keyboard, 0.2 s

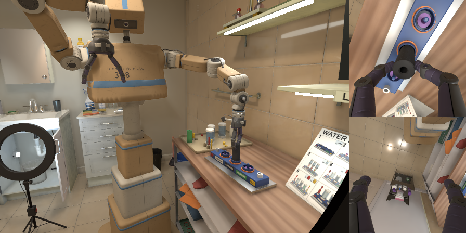R -273 14 747, 0 100 0, 86 0 52, 126, tips 0 -74 146, 0 74 147. L 299 348 877, 0 100 0, 61 1 79, 28, tips 0 17 145, 0 -28 146. Base. Camera 1286, 0 22 98, 100 2 0

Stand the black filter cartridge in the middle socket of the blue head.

L> a1 r1 x15
